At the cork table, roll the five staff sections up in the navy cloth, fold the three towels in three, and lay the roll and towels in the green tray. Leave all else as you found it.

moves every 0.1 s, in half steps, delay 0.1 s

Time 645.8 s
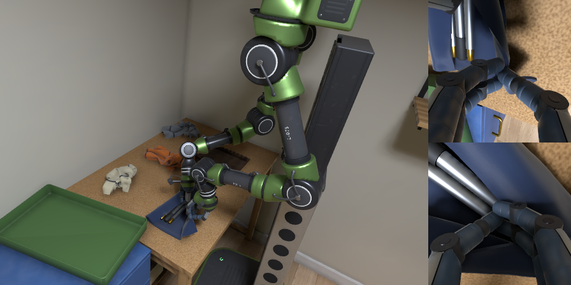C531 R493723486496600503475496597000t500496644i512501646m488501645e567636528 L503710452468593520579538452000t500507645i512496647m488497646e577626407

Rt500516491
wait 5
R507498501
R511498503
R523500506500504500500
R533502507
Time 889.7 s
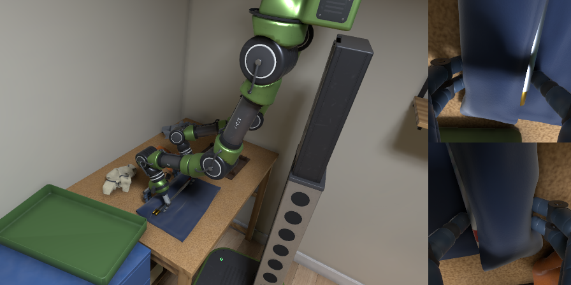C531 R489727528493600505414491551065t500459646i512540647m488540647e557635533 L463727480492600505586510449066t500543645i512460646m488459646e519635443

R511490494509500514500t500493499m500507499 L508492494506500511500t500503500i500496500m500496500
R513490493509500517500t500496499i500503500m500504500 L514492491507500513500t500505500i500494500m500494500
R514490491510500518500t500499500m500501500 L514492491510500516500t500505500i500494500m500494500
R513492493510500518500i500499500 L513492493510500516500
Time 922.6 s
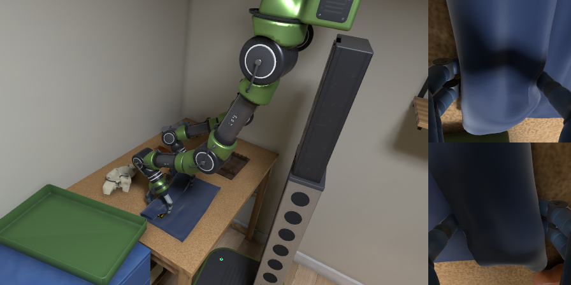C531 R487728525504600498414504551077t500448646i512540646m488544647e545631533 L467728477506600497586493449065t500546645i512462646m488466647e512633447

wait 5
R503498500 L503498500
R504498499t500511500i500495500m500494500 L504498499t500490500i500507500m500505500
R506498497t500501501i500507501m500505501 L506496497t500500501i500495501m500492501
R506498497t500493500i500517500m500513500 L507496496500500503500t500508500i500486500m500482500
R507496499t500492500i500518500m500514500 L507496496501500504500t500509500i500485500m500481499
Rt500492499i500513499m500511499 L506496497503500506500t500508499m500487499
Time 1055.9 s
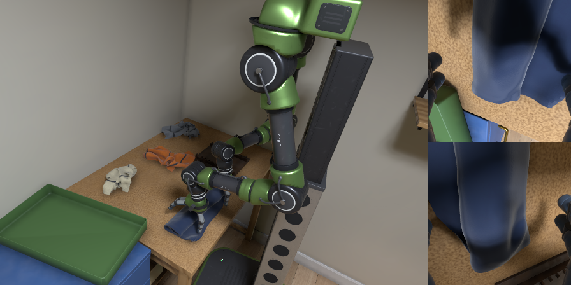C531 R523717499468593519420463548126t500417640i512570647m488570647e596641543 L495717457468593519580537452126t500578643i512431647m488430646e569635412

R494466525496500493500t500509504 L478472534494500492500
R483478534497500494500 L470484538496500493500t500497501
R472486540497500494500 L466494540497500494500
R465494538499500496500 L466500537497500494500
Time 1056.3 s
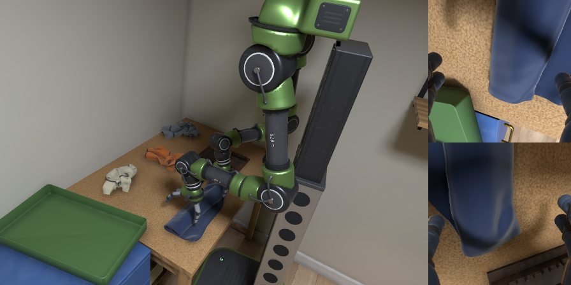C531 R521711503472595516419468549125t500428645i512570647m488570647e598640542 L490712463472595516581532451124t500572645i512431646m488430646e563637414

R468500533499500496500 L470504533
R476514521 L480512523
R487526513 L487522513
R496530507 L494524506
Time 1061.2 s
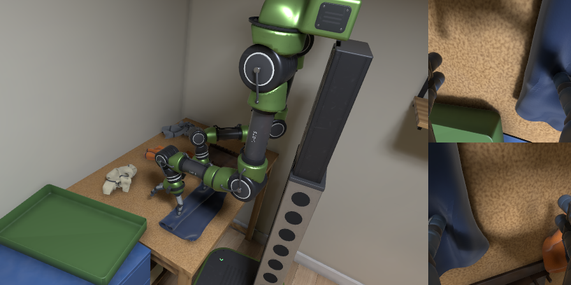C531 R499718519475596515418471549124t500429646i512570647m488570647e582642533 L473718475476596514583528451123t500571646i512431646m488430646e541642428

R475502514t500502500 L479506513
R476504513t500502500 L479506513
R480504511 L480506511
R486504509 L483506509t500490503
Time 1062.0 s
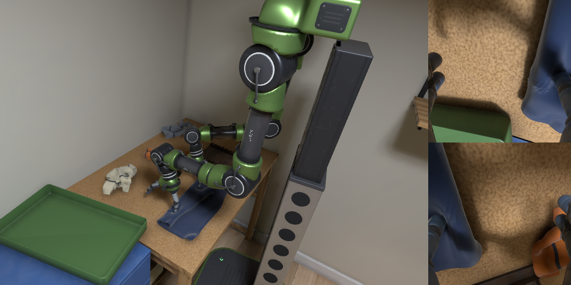C531 R493718522475596515418471549123t500430645i512570647m488570647e577642532 L469718478477596513583527451123t500571645i512431646m488430646e537642431

hold
hold
hold
Rt500499500 Lt500492503
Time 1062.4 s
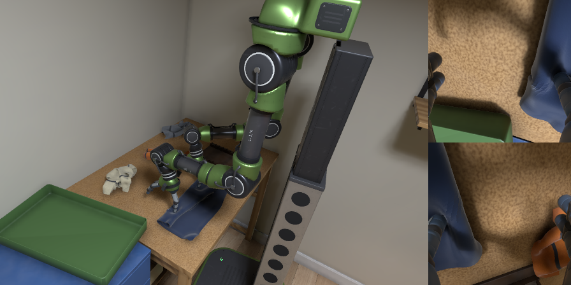C531 R494718522474596515418470549123t500430646i512570647m488570647e577642532 L469718478477596514583527451123t500571645i512431646m488430646e537642431

hold
R500496500 L496502501
R500490500 L496494501
R503478497 L499482501
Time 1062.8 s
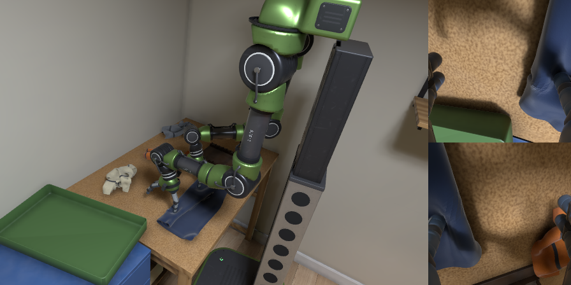C531 R494718522474596515418470549124t500429646i512570647m488570647e577642532 L469718478477596514583527451123t500571646i512431646m488430646e537642431

R508468494 L501468499
R520468489 L511466494
R531474483 L524470487t500499500
R545482474 L539480477t500504499
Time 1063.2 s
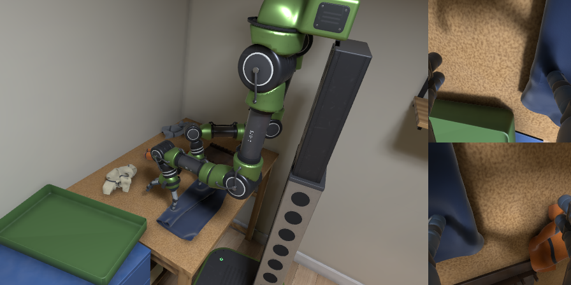C531 R494714522474595515418470549124t500429646i512570647m488570647e579642533 L469714478475596515582529451116t500564648i512431646m488430646e539642430

R555488467 L554488469t500507498
R559494466 L561494464t500506498
R561500464 L563498464500500500500t500504498
R556506469500500497500 L556504469499500499500
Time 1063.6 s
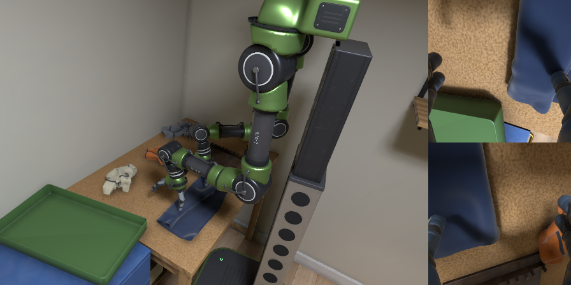C531 R504711516474595515418470549124t500429646i512570647m488570647e589642535 L478711473474595515582530451122t500570646i512431646m488430646e549641423

R548510471 L548508471
R537510477497500497500 L537510477499500496500
R527508484 L527508484
R517506491 L516506490
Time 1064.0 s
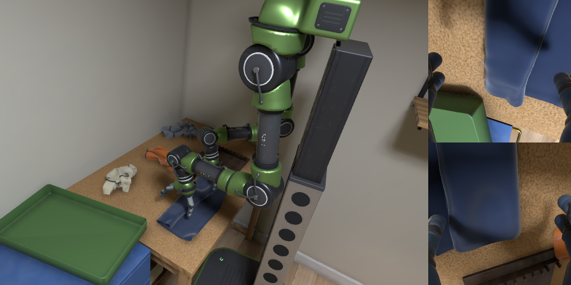C531 R511713512475596515418471549124t500429646i512570647m488570647e592642536 L485712468475596514582529451124t500571645i512431646m488430646e554640419

hold
hold
hold
hold
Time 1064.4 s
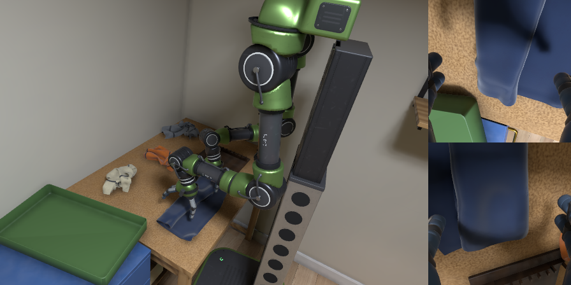C531 R513713511476596514418472549124t500429646i512570647m488570647e593641537 L487713467476596514582528451124t500571645i512431646m488430646e555640419

hold
hold
R497498503 L497498503
R492496506 L493498507
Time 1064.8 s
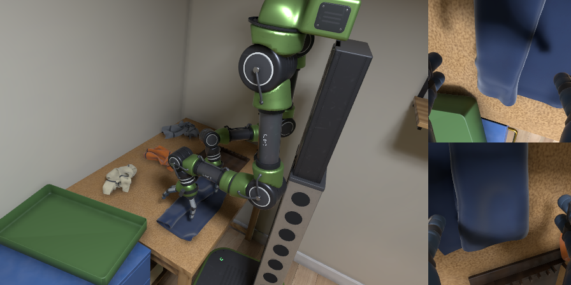C531 R513713511476596514418472549124t500429646i512570647m488570647e593641537 L487713467476596514582528451124t500571645i512431646m488430646e555640419

R480496511 L482496513
R472496517 L472496517
R462496521 L463496523
R458498526 L458498526500500503500
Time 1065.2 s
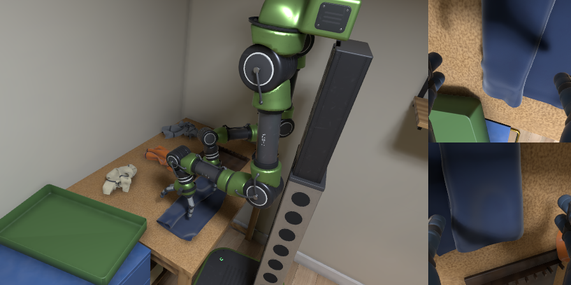C531 R509713513476596514418472549124t500429646i512570647m488570647e590642535 L484712469476596514582528451124t500571645i512431646m488430646e551641422

R453502527 L456502527
R455508529 L458508526500500500500
R465516521 L468518519
R479520513 L480524511
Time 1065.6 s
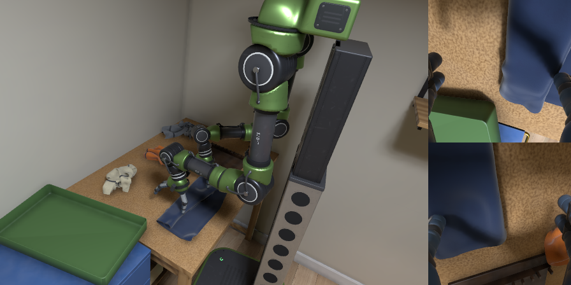C531 R502713517476596514418472549124t500429646i512570647m488570647e585642534 L477713473476596514582528451124t500571645i512431646m488430646e546642425

R492520506 L492524506
R499516501 L497520503t500499501
L501516501t500498501
hold
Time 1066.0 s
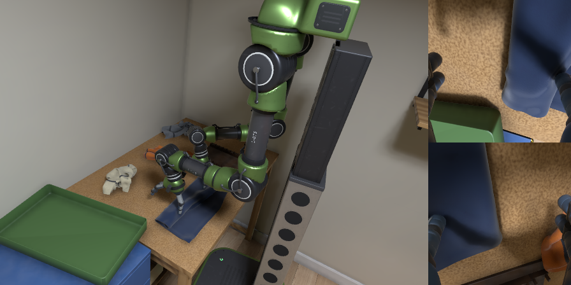C531 R499717519476596514418472549124t500429646i512570647m488570647e582642533 L474717475477596514583527451124t500572645i512431646m488430646e542642428

hold
hold
hold
R503502500 L501502499
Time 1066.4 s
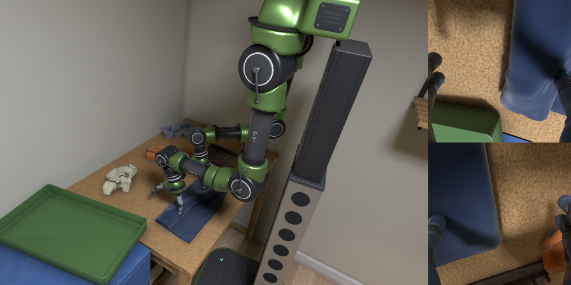C531 R499717519476596514418472549124t500429646i512570647m488570647e582642533 L474718475476596514582527450124t500571645i512431646m488430646e542642428

R503504500 L501504499
R503504500
hold
hold
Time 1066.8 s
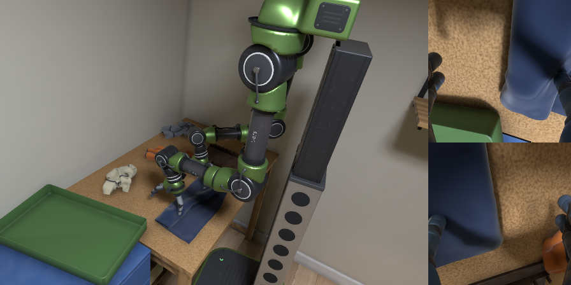C531 R500718519476596514418472549124t500429646i512570647m488570647e582642533 L474718475477596514583527450124t500571645i512431646m488430646e542642428

R500500500
hold
hold
R501502499t500500499 L500504500
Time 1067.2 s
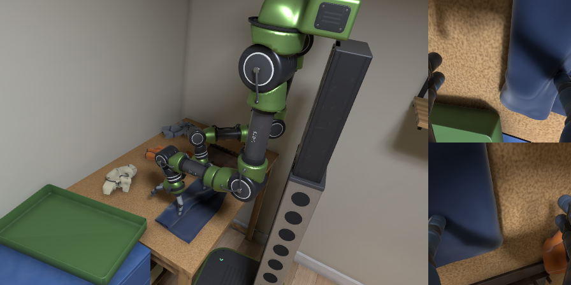C531 R499718519476596514418472549124t500429646i512570647m488570647e582642533 L474718475477596514583527450124t500571645i512431646m488430646e542642428

R501504499 L500508500
hold
R503502500
L503504500
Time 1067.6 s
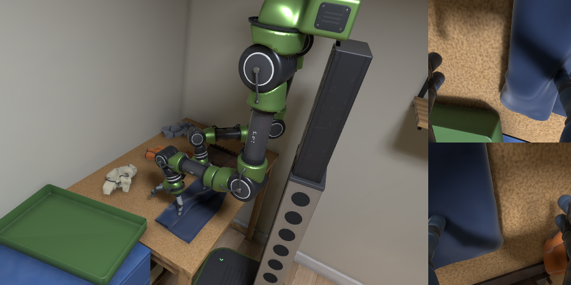C531 R499718519476596514418472549124t500429645i512570647m488570647e582642533 L474719475477596514583527450124t500571645i512431646m488430646e541642428

hold
hold
Rt500500501
hold
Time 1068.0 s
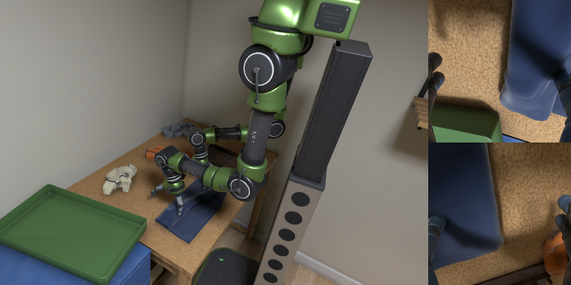C531 R499719519476596514418472549124t500429645i512570647m488570647e582642533 L474719475477596513583527450124t500571645i512431646m488430646e541642428

R500504500
R500506500
hold
hold
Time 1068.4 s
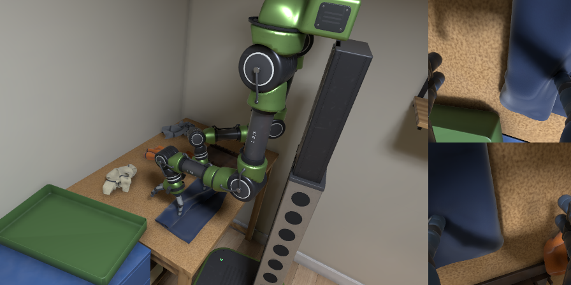C531 R499719519476596514418472549125t500428646i512570647m488570647e581642533 L474719475477596513583527450124t500572645i512431646m488430646e541642428

Rt500501500
hold
Lt500498501
hold
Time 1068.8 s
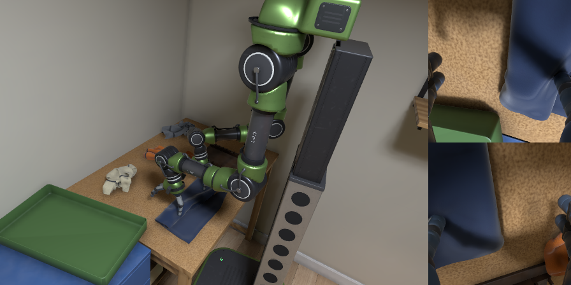C531 R499719519476596514417473549124t500429645i512570647m488570647e581642533 L474719475477596513583527450124t500572645i512431646m488430646e541642428

hold
R500506500
R500508500
hold
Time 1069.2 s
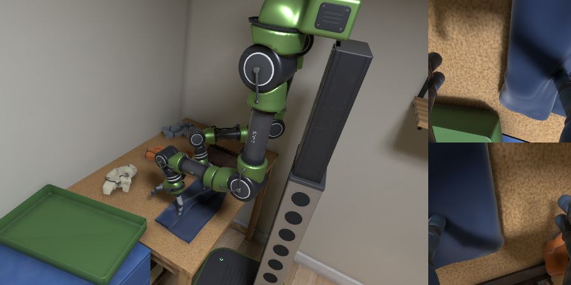C531 R499719519477596514417473549124t500429645i512570647m488570647e581642533 L474719475477596513583527450124t500571646i512431646m488430646e541642428

hold
Rt500502501
hold
Rt500503501
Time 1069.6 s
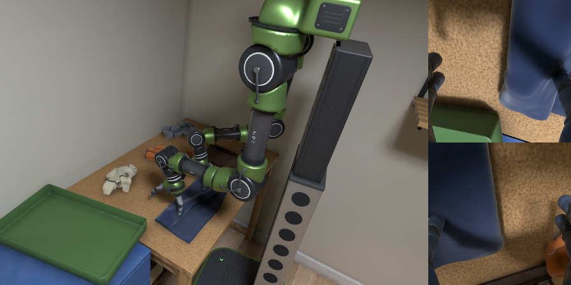C531 R499719519477596514417473549125t500428645i512570647m488570647e581642533 L474719475477596513583527450124t500571646i512431646m488430646e541642428

hold
L500504500
R499504501 L499504501
R494504506 L494504503
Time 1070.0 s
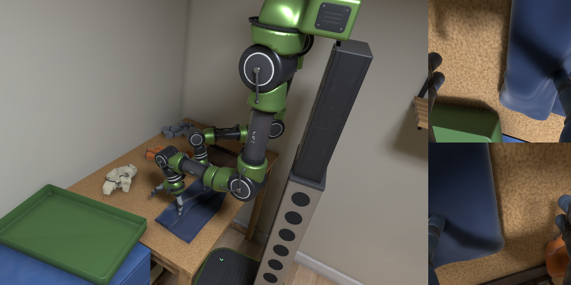C531 R500720519477596514417473549125t500428645i512570647m488570647e581642533 L474719475477596513583527450123t500571646i512431646m488430646e541642428

R490504507t500503502 L490504504
R484502510 L486504509
R482502513 L480502511
R479502513 L479502513
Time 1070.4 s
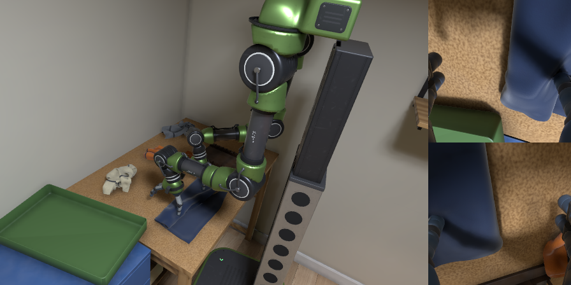C531 R498719519477596513417473550126t500427645i512570647m488570647e580642533 L473719476477596513583526450124t500571646i512431646m488430646e540642429

R479504513t500504501 L479504513
R479504513t500504501 L479504513
R480504514 L479504513
R480502514 L479504513
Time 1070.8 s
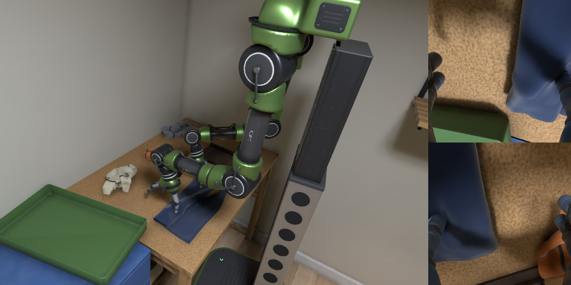C531 R495719521477596513417473550123t500430646i512570647m488570647e576642532 L469719478478597513583526450126t500573645i512431646m488430646e537642432

R477500514 L476504513t500494502
R476500513t500501500 L475504514t500492503
R477502514 L476504513t500490503
R479502513 L475504514t500489504
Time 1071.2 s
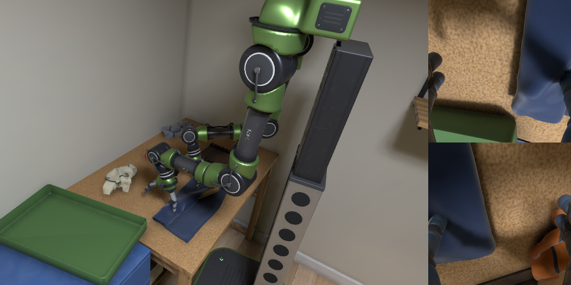C531 R491719524476596514418473549123t500430646i512570647m488570647e573642532 L466719480478597513583525450126t500577643i512431646m488430646e533642434

R477500514 L475504514t500488504
R479502513 L476504513t500488504
R480502511 L477504514t500487505
R483502509 L480504511t500486505
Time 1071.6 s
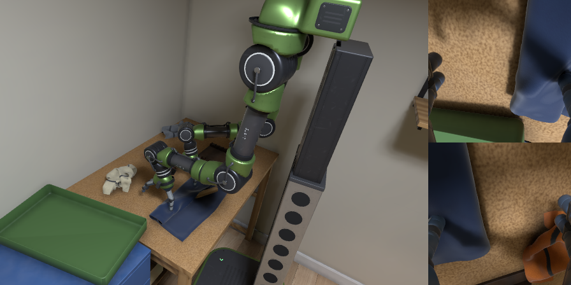C531 R488719526476596514417473549125t500428645i512570647m488570647e570642532 L463719482478597513583525450126t500575644i512431646m488430646e530642436

R486502509 L486506509
L489504506t500487504
Rt500504502
L493504504t500487504
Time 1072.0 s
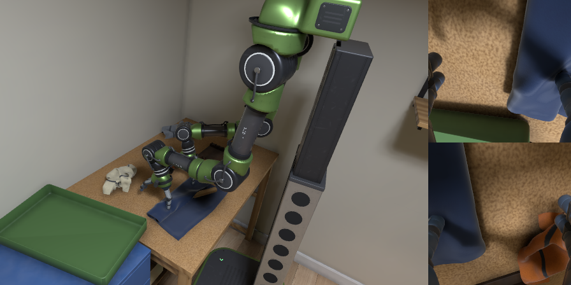C531 R485719527477596514417473549125t500428645i512570647m488570647e568641532 L461719483479597513583525450125t500572645i512431646m488430646e528642437

Rt500505502
hold
hold
hold
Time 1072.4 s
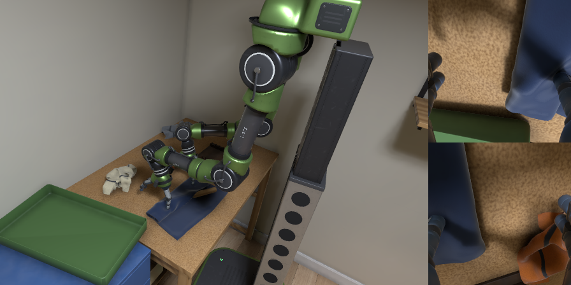C531 R485719527477596514417473550125t500428645i512570647m488570647e568641532 L461719483478597513583525450123t500571646i512431646m488430646e528642438

hold
R499498501 L494498503
R500490500 L494490503
R504476499 L496478501t500490503
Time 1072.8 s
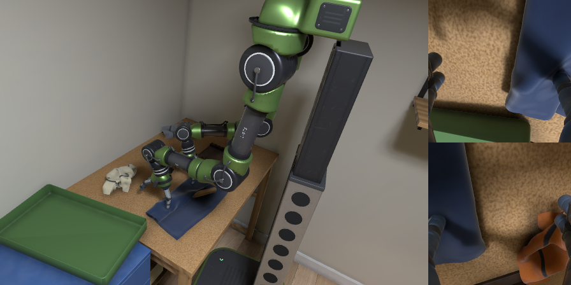C531 R485718527477596514418473550124t500429646i512570647m488570647e568642532 L461718483478597513583525450122t500569646i512431646m488430646e528642438

R510464496 L500466500503500506500t500493502
R521464490t500499500 L513464493503500506500t500496501
R534470480t500497499 L527470484503500506500t500499500
R548482471 L547482473503500506500t500507498
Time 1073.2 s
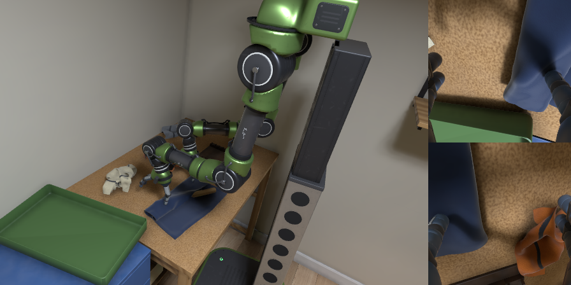C531 R487713526476596514418472549121t500432647i512570647m488570647e571642532 L461713483476596514582528450114t500561648i512431646m488430646e530642436

R558488467t500498499 L558488467t500509497
R561496464 L562496463
R558500467499500499500 L559502466t500504499
R552506470 L552508470500500497500
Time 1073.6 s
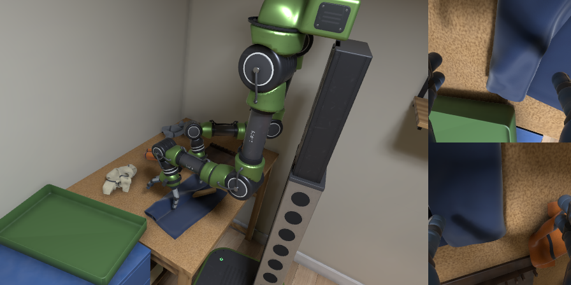C531 R496711521476596515418472549124t500429646i512570647m488570647e579642532 L470711477474595515582530451122t500570646i512431646m488430646e539642430

R545510474 L545510474499500496500t500501500
R534512480499500499500 L532508481
R523508486 L524506487497500497500
R513504493499500499500 L513504493
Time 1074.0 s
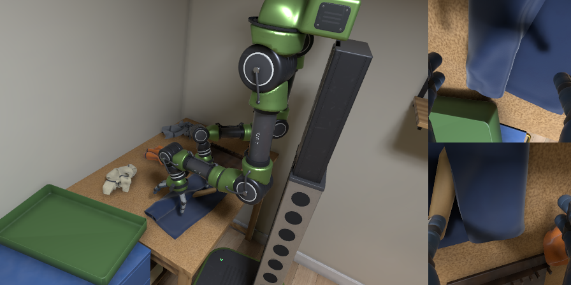C531 R503713516476596514418473550124t500429646i512570647m488570647e586642534 L478713473476596514582528451123t500571646i512431646m488430646e546642425

hold
hold
hold
R506500497
R511500494
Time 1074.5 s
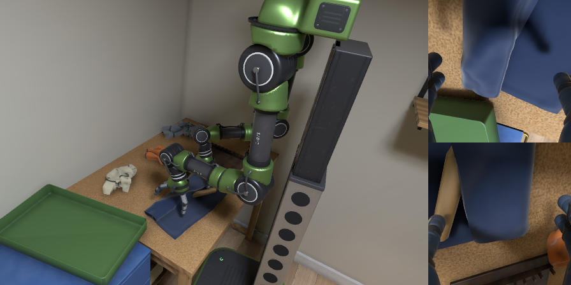C531 R504713516477596514417473550124t500429646i512570647m488570647e586642534 L478713472476596514582527450123t500571646i512431646m488430646e547642424

R521502490
R527502484501500501500
R531506483
R530510481503500503500
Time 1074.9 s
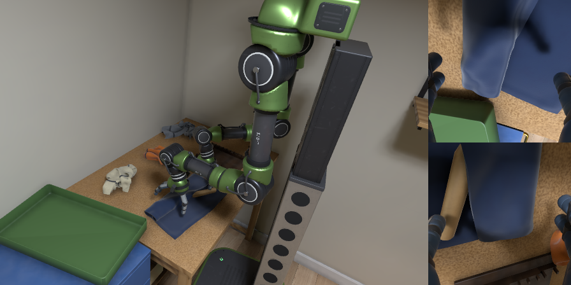C531 R507714514477596514417473550124t500429646i512570647m488570647e588642534 L478713472476596514582527450123t500571646i512431646m488430646e547642425

R525522486
R518532487
R513538493
R506534497500500503500
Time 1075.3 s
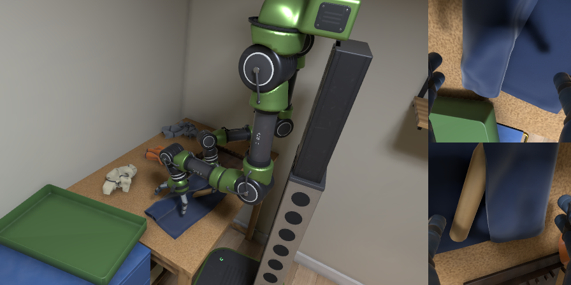C531 R511717512476596515418471549124t500429646i512570647m488570647e591642536 L478713472476596514582527450123t500571646i512431646m488430646e547642425

R503526500
R500516503
R500510503
R499504504
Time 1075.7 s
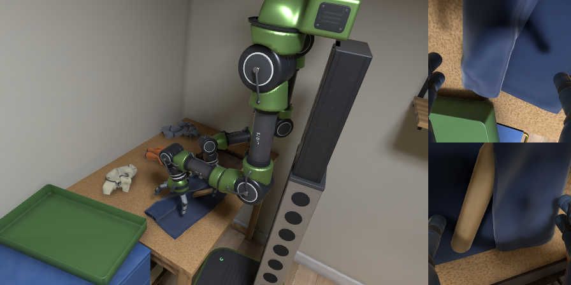C531 R511722512475596515418471549124t500429646i512570647m488570647e591642536 L478713472476596514582527450123t500571646i512431646m488430646e547642425

R496500507
R493500510
R490500513
R490500516
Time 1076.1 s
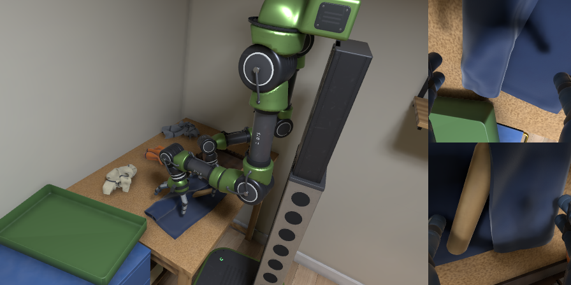C531 R511723513475596515418471549124t500429646i512570647m488570647e590642535 L478713472476596514582527450123t500571646i512431646m488430646e547642425

R489498517
R487498516
R487498516
R487500516
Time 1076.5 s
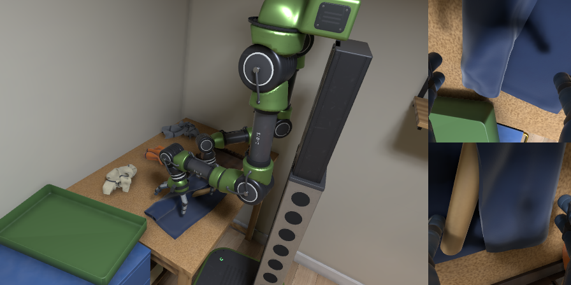C531 R508723516475596515418471549124t500429646i512570647m488570647e589642535 L478713472476596514582527450123t500571646i512431646m488430646e547642425

R487500516
R486500514
R486498514
R486498514
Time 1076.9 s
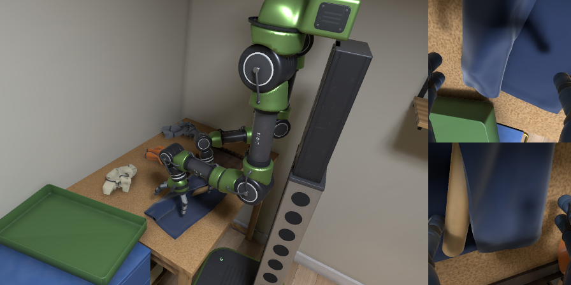C531 R506723518475596515418471549124t500429646i512570647m488570647e587642534 L478713472476596514582527450123t500571646i512431646m488430646e547642425

R485498516
R486500514
R486500511
R487500510
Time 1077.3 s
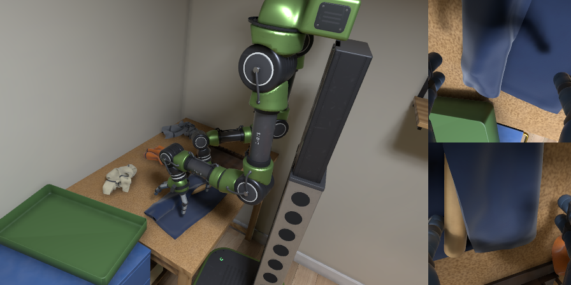C531 R503723521475596515418471549124t500429645i512570647m488570647e585642533 L478713472476596514582527450123t500571646i512431646m488430646e547642425

R490498507
R494498506
hold
hold
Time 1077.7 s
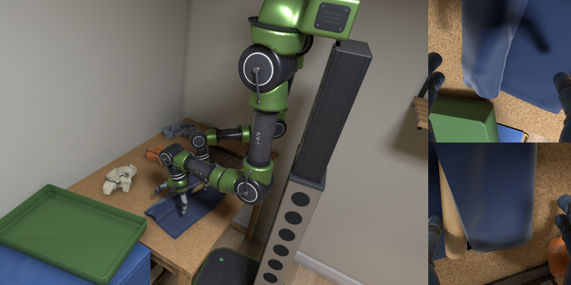C531 R501723522475596515418471549124t500429645i512570647m488570647e583642533 L478713472476596514582527450123t500571646i512431646m488430646e547642425

hold
hold
hold
hold
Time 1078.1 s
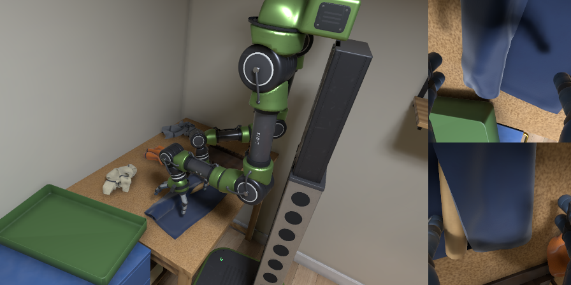C531 R501723522475596515418471549124t500429645i512570647m488570647e583642533 L478713472476596514582527450123t500571646i512431646m488430646e547642425

hold
hold
hold
hold
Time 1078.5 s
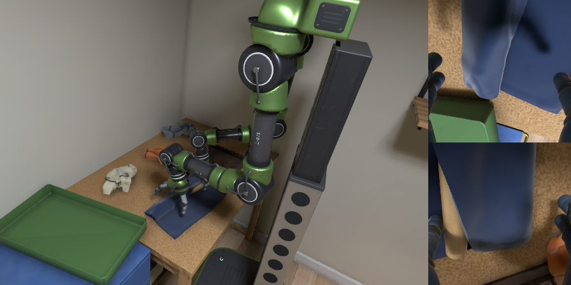C531 R501723522475596515418471549124t500429645i512570647m488570647e583642533 L478713472476596514582527450123t500571646i512431646m488430646e547642425

hold
hold
hold
R506498500
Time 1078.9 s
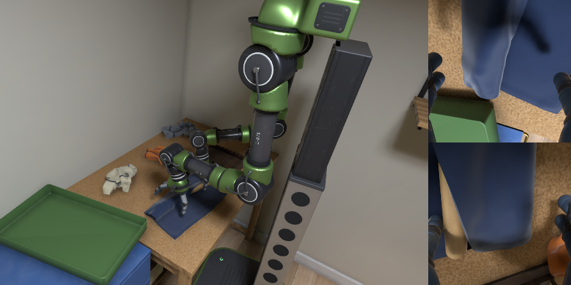C531 R501723522475596515418471549124t500429645i512570647m488570647e583642533 L478713472476596514582527450123t500571646i512431646m488430646e547642425

R511496500
R520494500
R527492504
R533492510
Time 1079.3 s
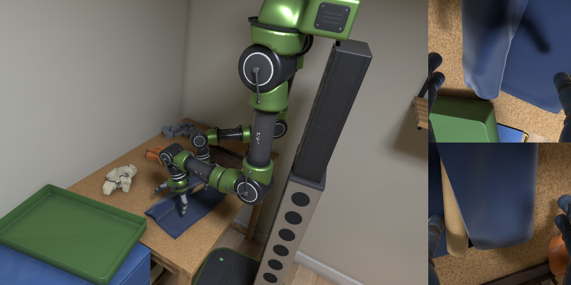C531 R502722523475596515418471549124t500429645i512570647m488570647e585642533 L478713472476596514582527450123t500571646i512431646m488430646e547642425

R538494518
R537494525
R536496532
R528498539
